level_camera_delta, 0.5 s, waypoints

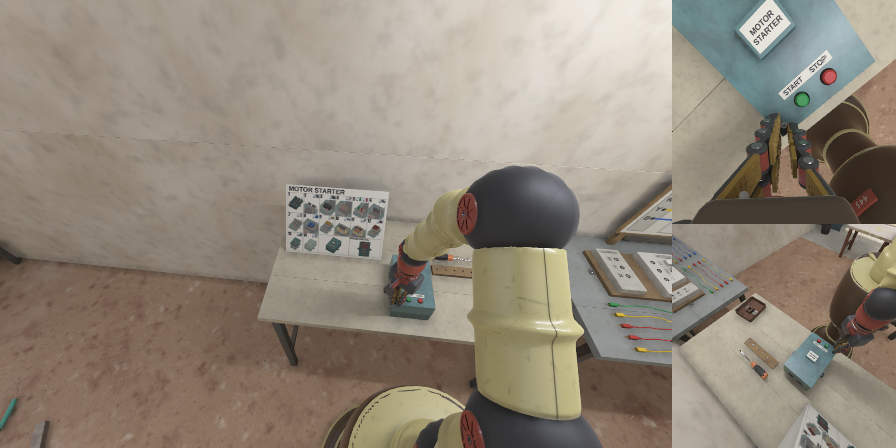R 210 850 413, 0 100 -1, 70 -1 -72, 8. Base. Camera 972, 0 75 67, 100 0 0

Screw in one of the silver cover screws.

R499501508500641499492 B500500500
